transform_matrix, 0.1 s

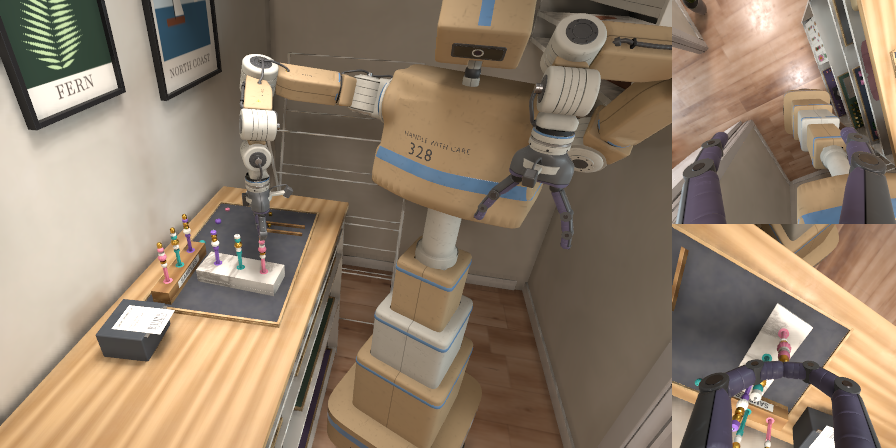R 384 -356 171, 0 0 -100, 61 79 0, 0, tips 0 -7 127, 0 4 128. L 334 238 417, 0 0 -100, 0 -100 0, 126, tips 0 75 146, 0 -74 147. Base. Camera 1030 307 806, -70 -46 -54, -57 82 4
right matrix: -0.791 0.612 0.002 0.384 0.612 0.791 -0.001 -0.356 -0.002 0.000 -1.000 0.171; gripper: 0.000; thumb: 0.000 -0.007 0.127; index: 0.000 0.004 0.128
left matrix: 1.000 0.001 -0.003 0.334 0.001 -1.000 -0.001 0.238 -0.003 0.001 -1.000 0.417; gripper: 0.126; thumb: 0.000 0.075 0.146; index: 0.000 -0.074 0.147
base: 0.000 0.000 0.000

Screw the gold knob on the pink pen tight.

right matrix: -0.791 0.612 -0.001 0.385 0.612 0.791 -0.003 -0.357 -0.001 -0.003 -1.000 0.178; thumb: 0.000 0.012 0.113; index: 0.000 -0.025 0.102
left matrix: 1.000 0.001 -0.003 0.335 0.001 -1.000 -0.001 0.237 -0.003 0.001 -1.000 0.418
